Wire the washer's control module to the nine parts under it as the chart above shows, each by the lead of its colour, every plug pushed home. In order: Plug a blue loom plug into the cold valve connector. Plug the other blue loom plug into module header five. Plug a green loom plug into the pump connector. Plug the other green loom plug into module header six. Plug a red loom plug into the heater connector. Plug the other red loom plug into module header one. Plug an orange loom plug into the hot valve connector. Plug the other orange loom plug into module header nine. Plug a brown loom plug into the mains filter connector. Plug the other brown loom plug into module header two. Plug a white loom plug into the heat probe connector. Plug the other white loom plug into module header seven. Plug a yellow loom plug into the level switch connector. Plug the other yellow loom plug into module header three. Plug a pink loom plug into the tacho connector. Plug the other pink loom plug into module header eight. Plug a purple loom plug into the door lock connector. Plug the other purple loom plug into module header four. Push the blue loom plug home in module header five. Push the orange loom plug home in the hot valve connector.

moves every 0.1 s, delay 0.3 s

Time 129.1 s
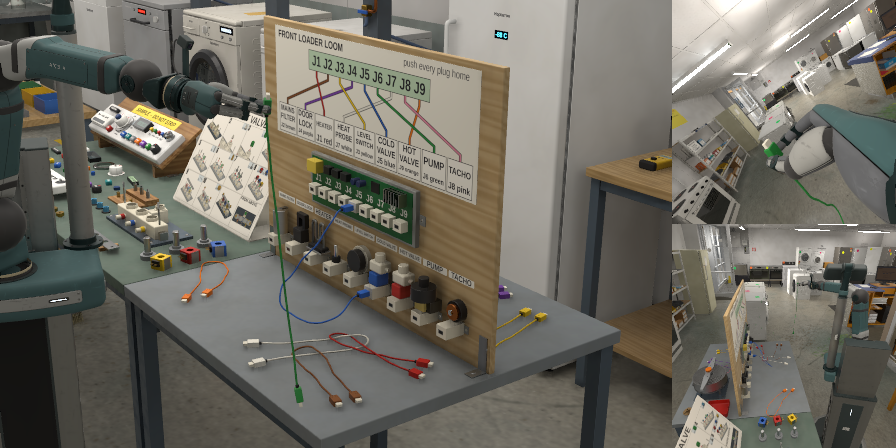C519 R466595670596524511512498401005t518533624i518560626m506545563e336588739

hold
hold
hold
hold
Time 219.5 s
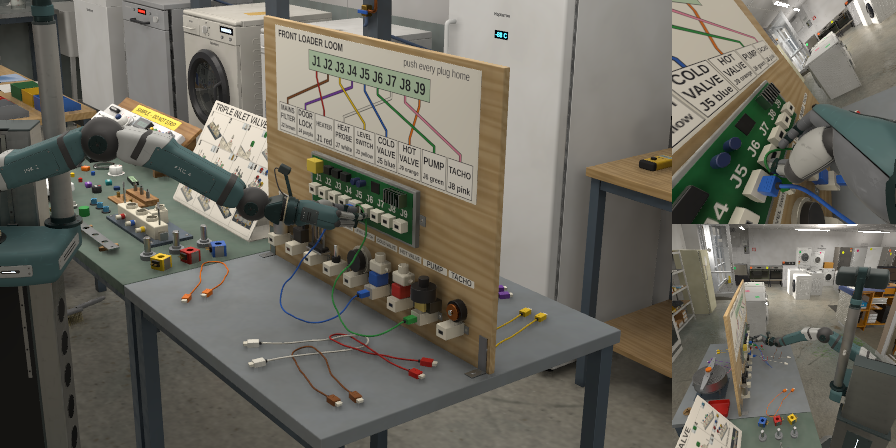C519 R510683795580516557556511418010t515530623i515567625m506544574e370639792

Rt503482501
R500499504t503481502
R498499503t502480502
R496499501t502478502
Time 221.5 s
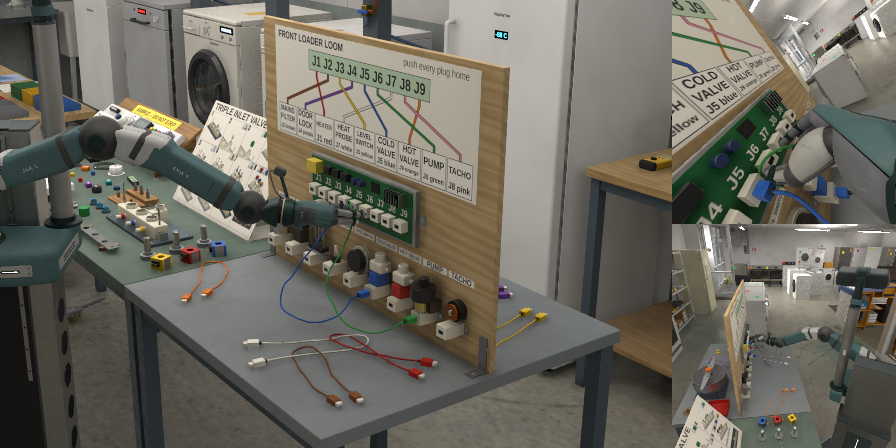C519 R508682793581516556557501418022t515519624i515569625m506544574e370638791

hold
Rt499490500
hold
Rt500501500i500495500
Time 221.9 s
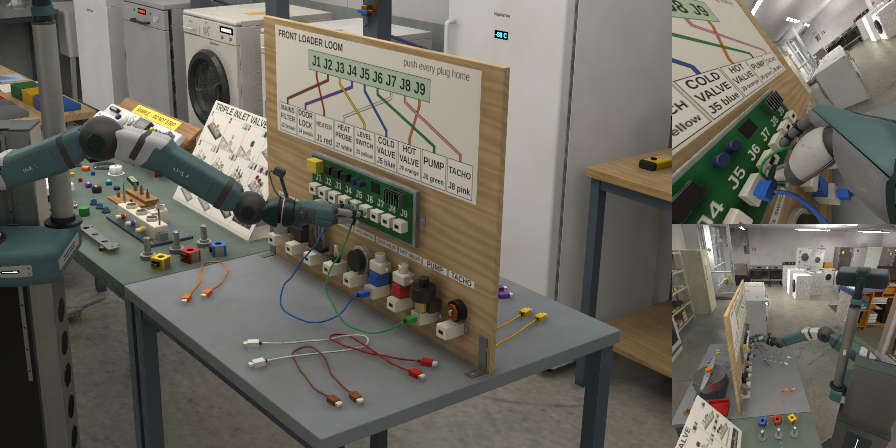C519 R508681794581515556557500418021t514521625i515569625m506544574e370638791

R501502501t501505500
Rt501505500i500495500
Rt500504500i500495500
Rt500503500i500495500
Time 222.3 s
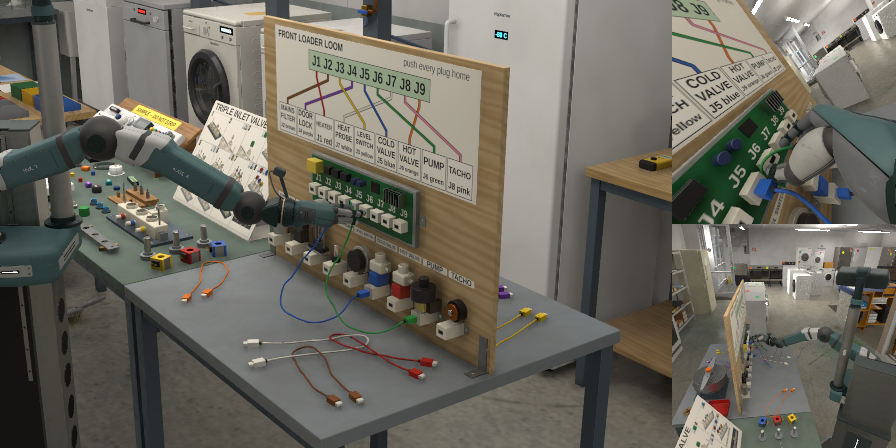C519 R508682794581515557557500418017t515524624i515568625m506544574e370638792

R500500497t500503500i500495500
Rt500504500i500495500
Rt500504500i501495500
Rt500504500i501494500
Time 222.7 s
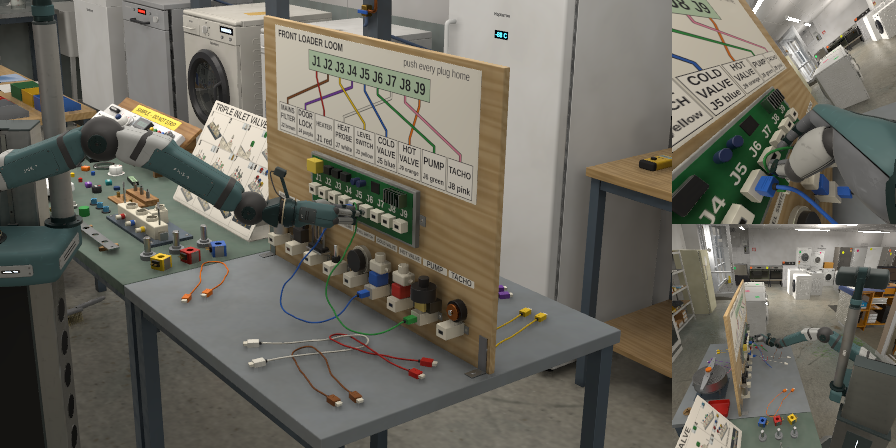C519 R508682795581516557557500418009t515529624i515562626m506544574e370638792

Rt500504500i501494500
R499500501t500504500i500494499
Rt500504500i501494499
Rt500504500i501494499
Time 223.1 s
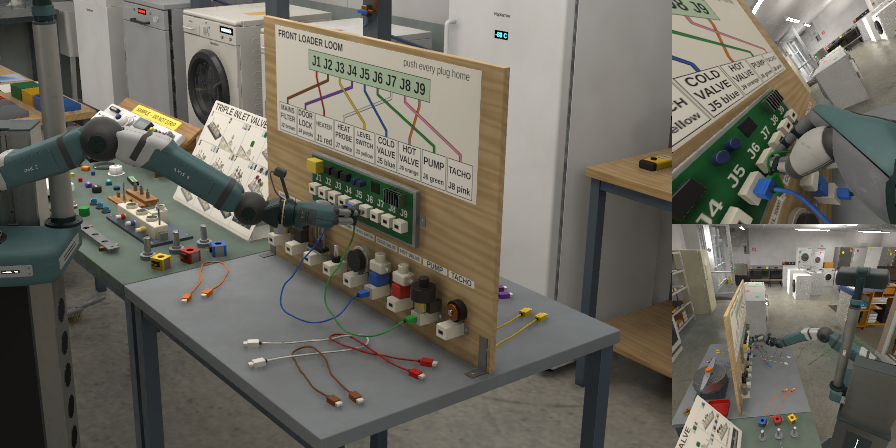C519 R509682794581516556557500418000t515534624i516556626m506544574e370638791

Rt500505500
Rt500506500
Rt500507500
Rt500508499
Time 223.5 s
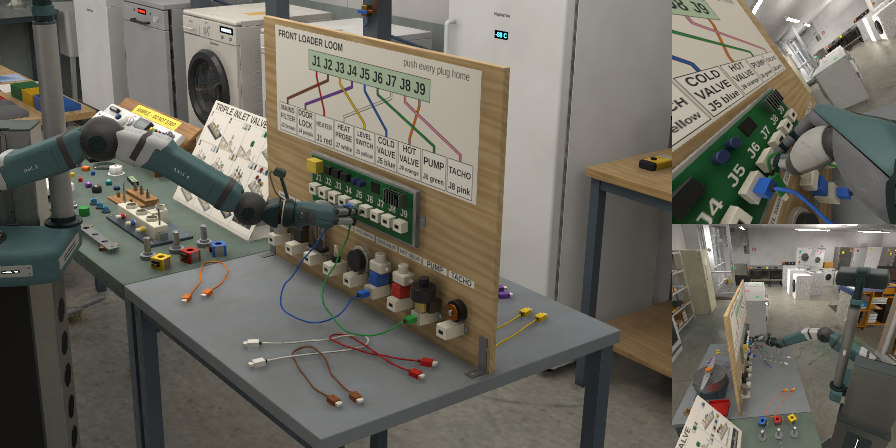C519 R508682794581516556557500418000t515537625i517550625m506544574e370638791

Rt501505499i500499500
Rt501510496i501492497m500500498
Rt502516494i502485495m500500497
Rt502519493i503483493m500500497
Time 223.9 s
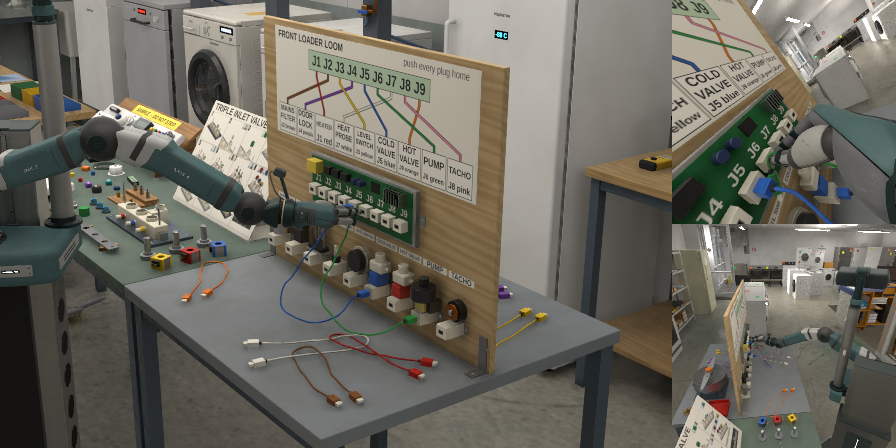C519 R508682794581516556557500418000t514540626i517552626m506544574e370638791

Rm500500497
Rm500500497
Rt502518493m500500497
Rm500500497
Rm500500497
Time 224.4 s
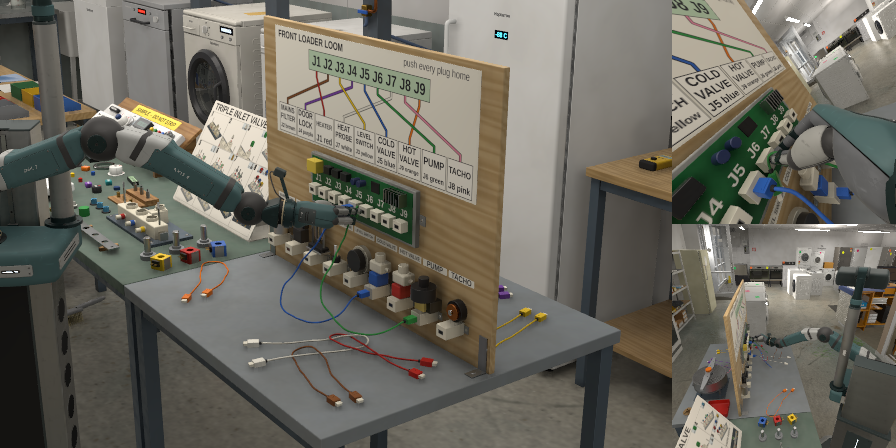C519 R508682794581516556557500418000t515541625i517551625m506544571e370638791

R500500500t503524490i504478490m500500497
R500501501t504534482i506468482m500500497
R500502501t505536481i507466480m500500497
R501502502m500501498
R501501502500500500500m500501498
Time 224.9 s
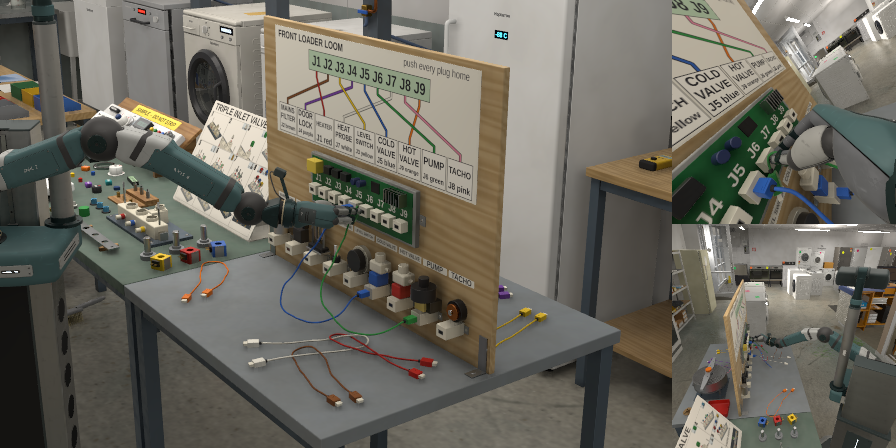C519 R508682794581516556557500418000t515541625i517551625m506544566e370638791

R502500502
R502499502
R503499503500500500500
R503499504
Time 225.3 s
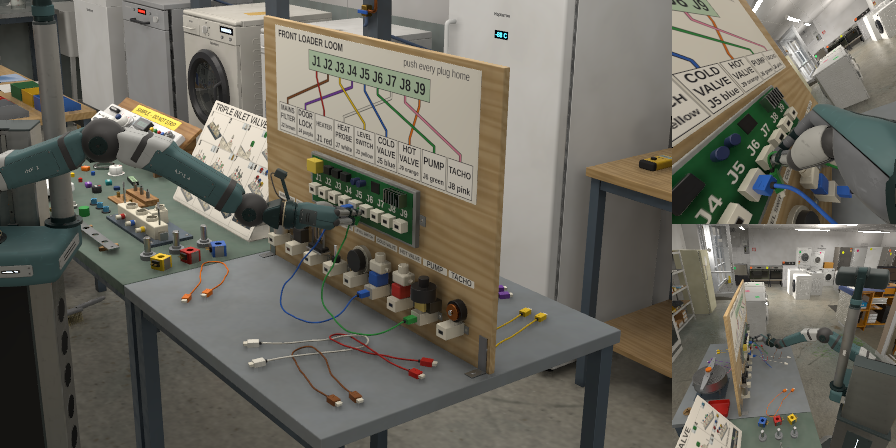C519 R509683795581516557557500418000t514541625i517550625m506545563e370639792

R503500504500500500500
R504500504
R506500505500499500500
R506500506
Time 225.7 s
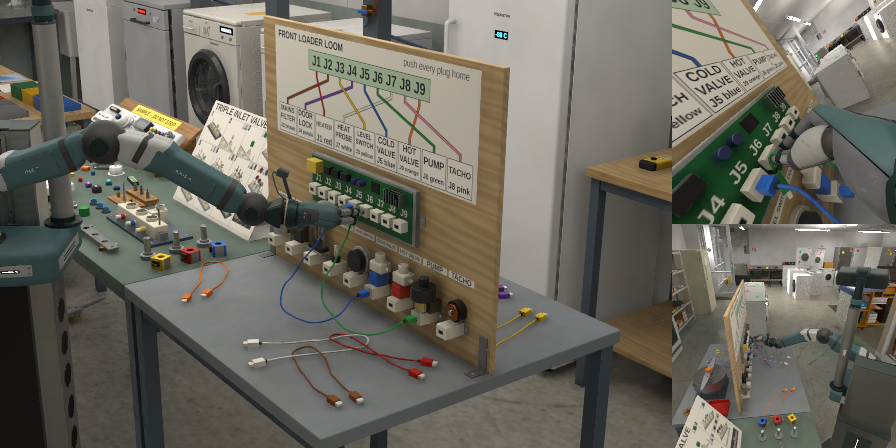C519 R510683795581516557558500418000t514541625i517550625m506545563e371640792

R506500506
R506500506
hold
R507500506
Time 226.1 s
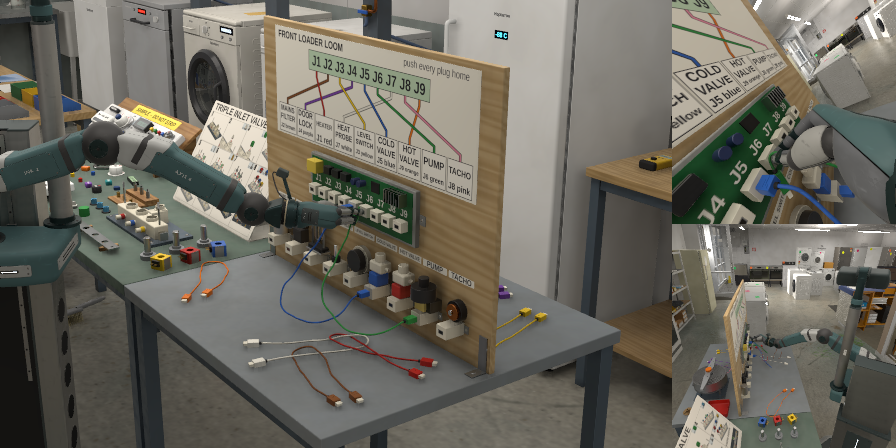C519 R510683795581516557558500418000t514542625i517550625m506545563e371641792

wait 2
R503500504t505533483i507469482
R500499501500500500500t504528486i505473486
R497499499t504525489i505475488
R495499497500501500500t503523490i504478490
R493499494t503520492i503482492
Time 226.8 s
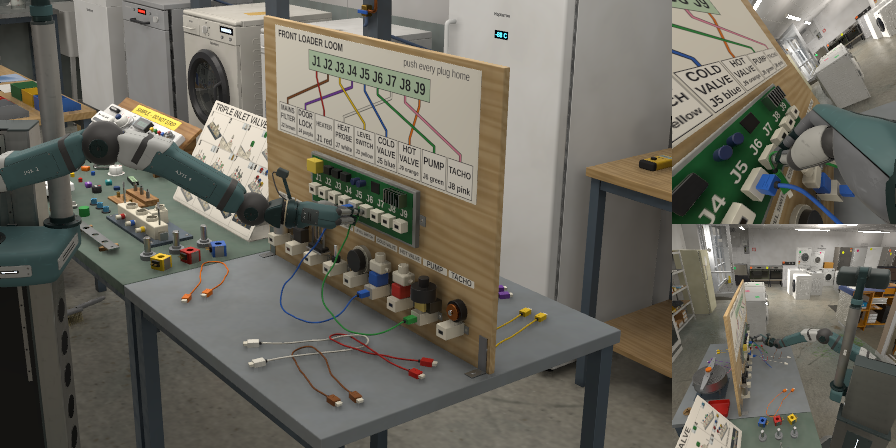C519 R510683796581516557558500418000t514542625i517551625m506545563e371640792

R491500491500501500500t502512496i502489496
R489500490500501500500t501510497i501491497
R488499491500501500500
R488499492500501500500
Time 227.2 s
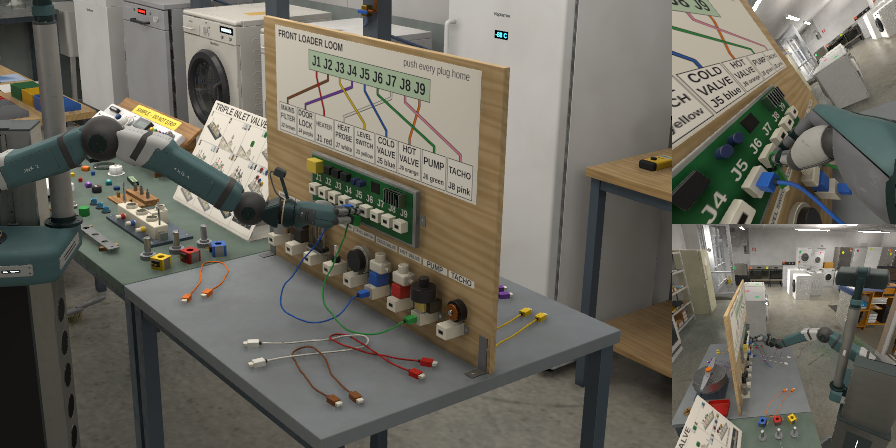C519 R508683796581516557558501418000t514541625i517551625m506545563e370638792

R490499494
R494500498t502510497i502492497
R498500500
hold
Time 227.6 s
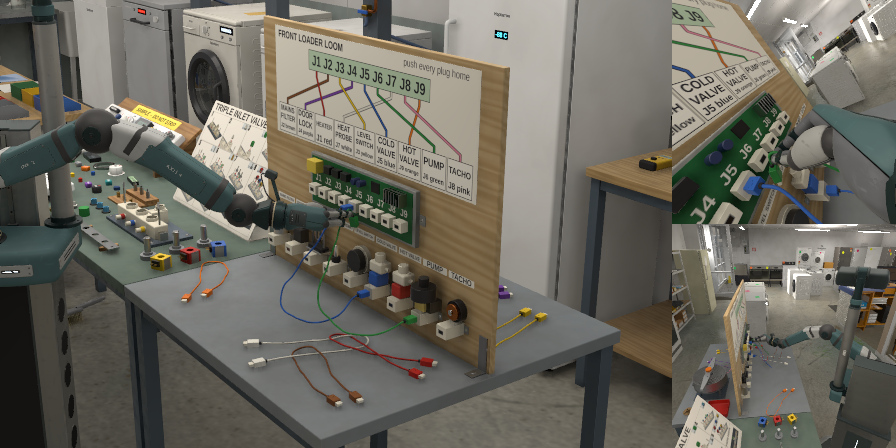C519 R503683791582516555556500417000t514541625i517551625m506545563e367633790

Rt501512497i501491497m500500501
hold
hold
hold
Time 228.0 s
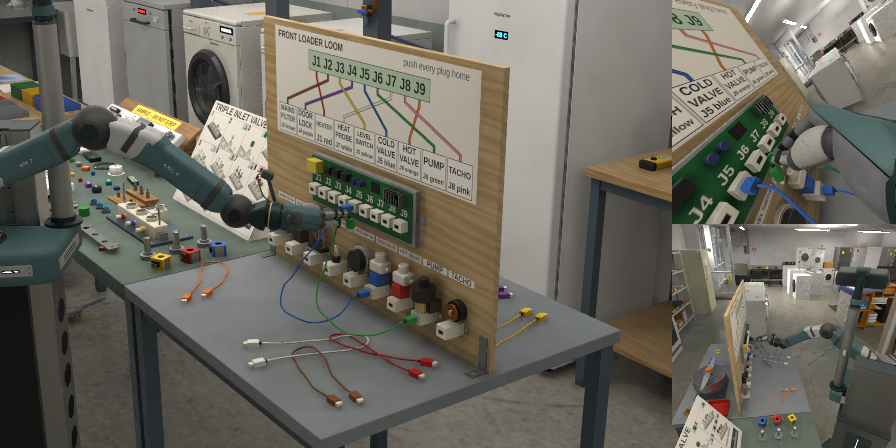C519 R501683790582516555555500417000t515540625i518550625m506545563e367632790

hold
R488499492500501500500
R476499485500502500500
R467501481500503501500
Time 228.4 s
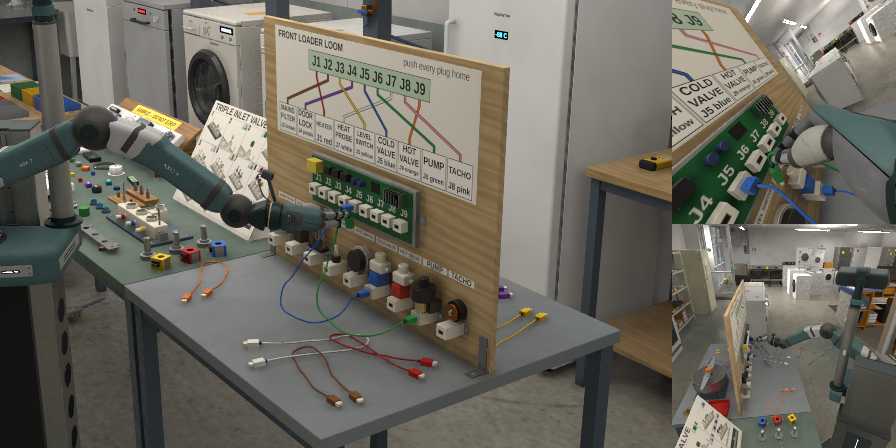C519 R501683790582516555555500417000t514541625i517551625m506545564e367632790

R463504481499503501500t502513496i501489496
R461508484499503502500t502514495i502487495m500500499
R460510488499502504500t502516494i502486494
R460514491498502505500t502518494i502484494
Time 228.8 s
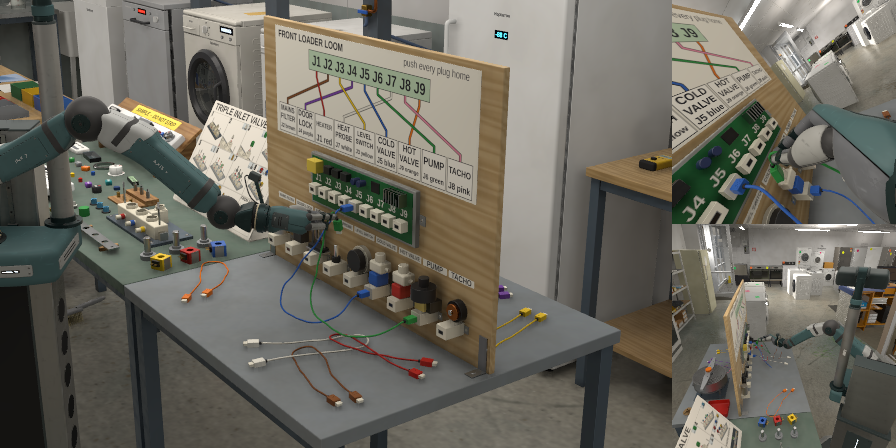C519 R495683786583516553553501415000t514541625i517551626m506545564e363625788

R462518494498501505500t502519493i502483492
R466525496498501505500t502519493i502482492
R472531499498500506500
R480536502497499506500t504516494i503484493
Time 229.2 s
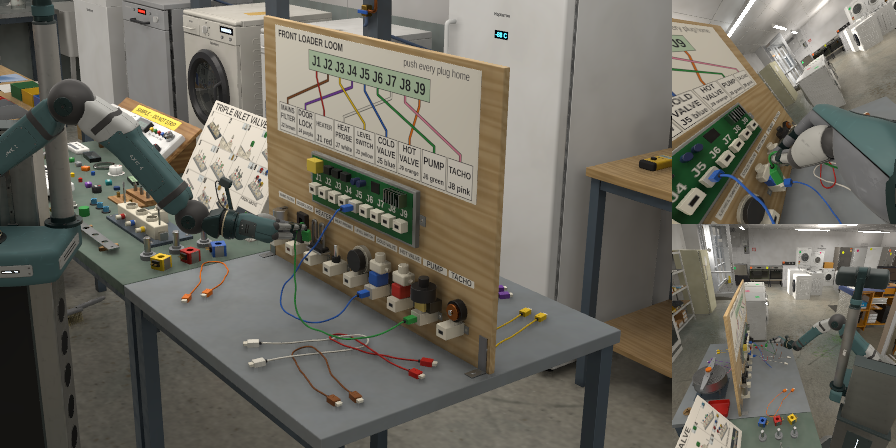C519 R475687779585521549550501413000t514542625i518551626m506545563e355616786

R487540504496499506500t504515495i503485494
R492542505497498506500t503510497i502490496
R495541506497498506500
R496536506497498505500
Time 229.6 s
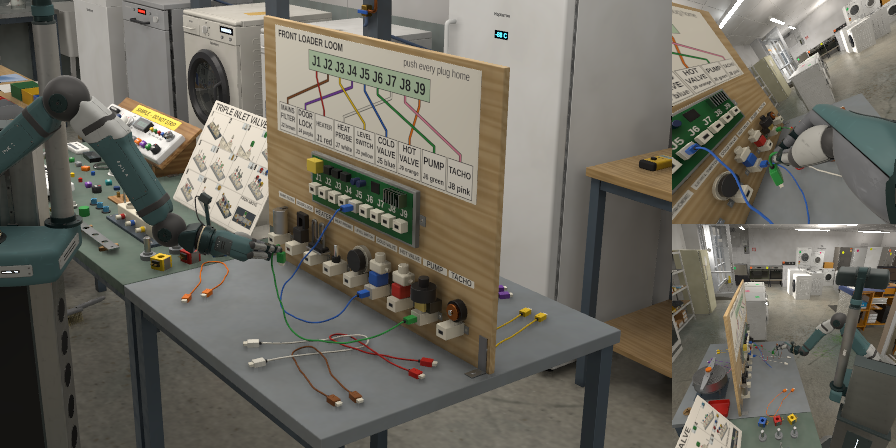C519 R464698778583528548549502413000t513543625i517551625m506545563e355615785

R496529504497498504500m500500501
R497517502
R499506501
hold
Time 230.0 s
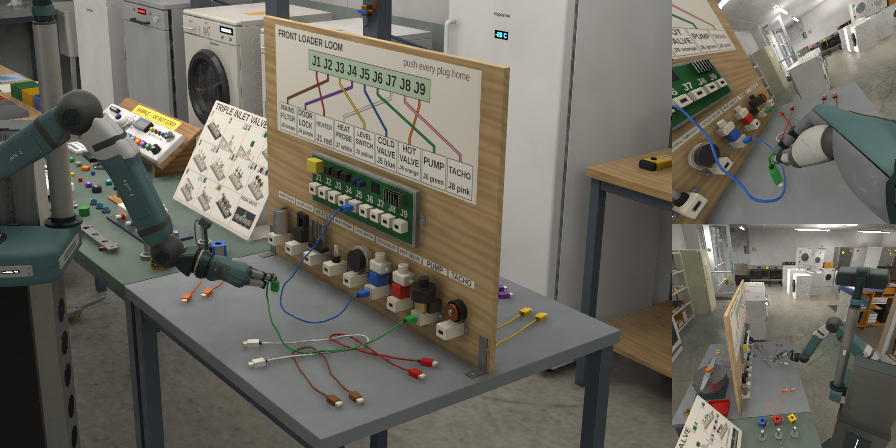C519 R460718781579539548551502414000t513543625i518551625m506545563e361623785

hold
R500507500
R499516499
R499520499
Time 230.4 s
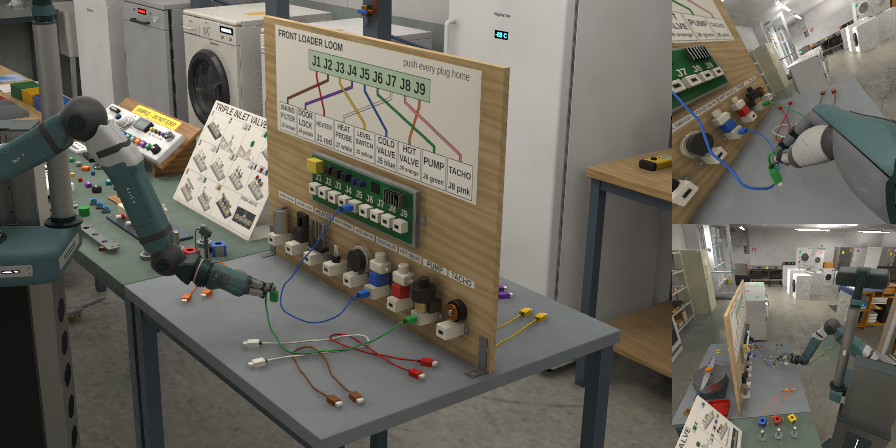C519 R459723781577541548552502415000t513543625i518551625m506545564e363625785

R498519499
R496518498
R495518496500501500500
R493516494
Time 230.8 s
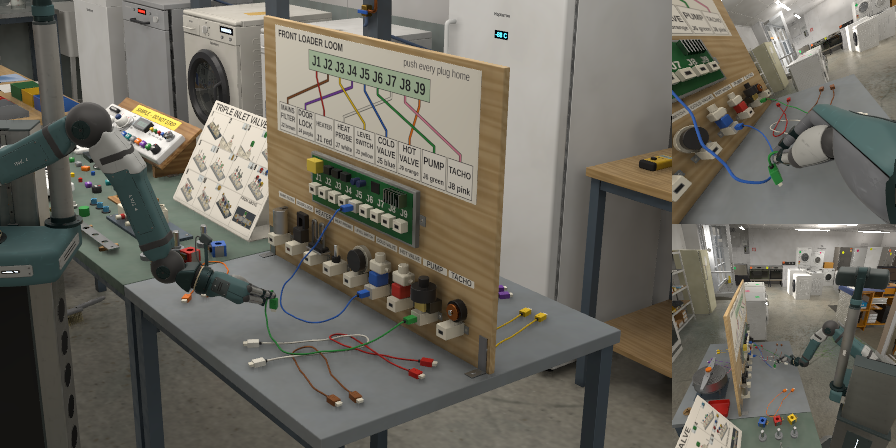C519 R459727781577541548552502415000t513543625i518551625m506545564e365630785

R491515493500502500500
R489514491
R488512490500502500500
R487510490500502500500
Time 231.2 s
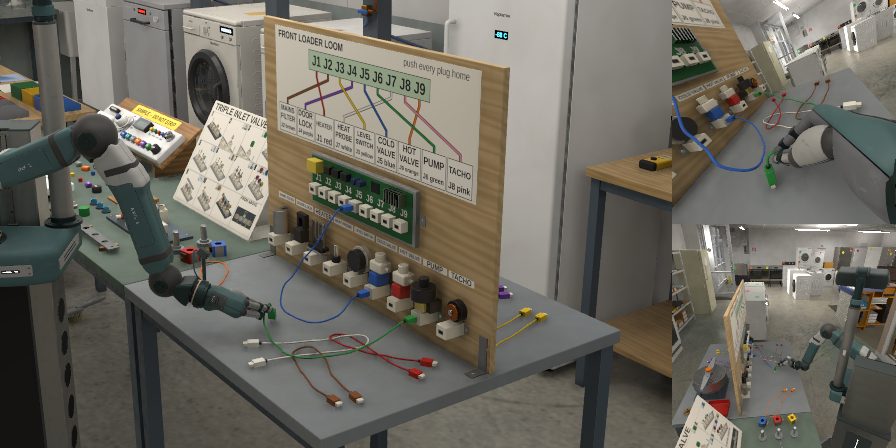C519 R457736780578541548551502414000t513543625i518551625m506545564e368635784

R488509491500502500500
R492505494
hold
hold
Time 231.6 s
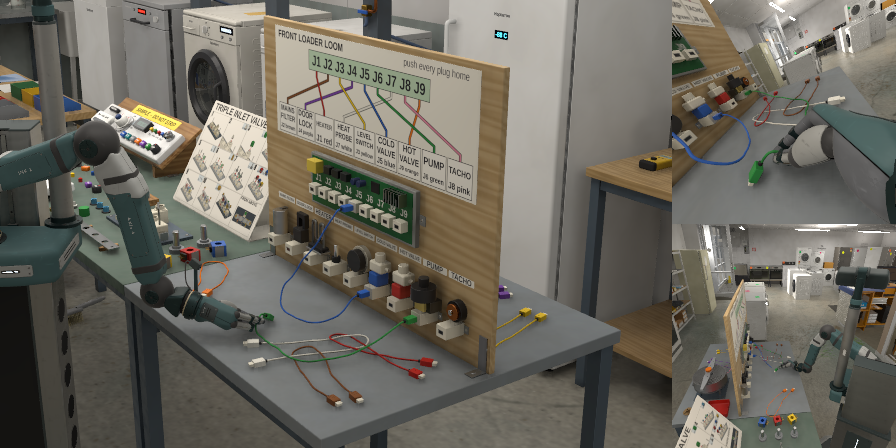C519 R453741776579541546549502413000t513543625i518551625m506545564e369638781

R500500500
Rt503509498i501490497
R500501500t503502499i500497499m500499502
Rt502490500i498509500m500500506
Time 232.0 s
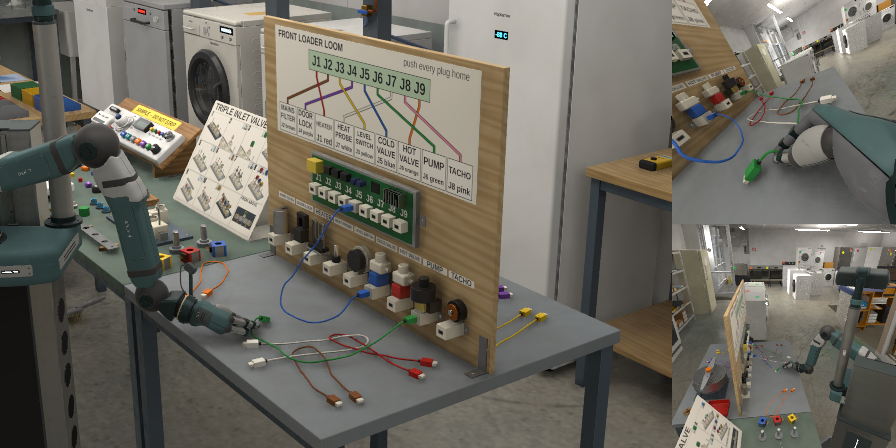C519 R450743774580541544548502412000t513543625i518551625m506545564e369639780

Rt502482500i497517500m500498508
Rt503481499i498519499m500499508
Rt501487499i499513500m500499504
R500499500i499505500m500500502
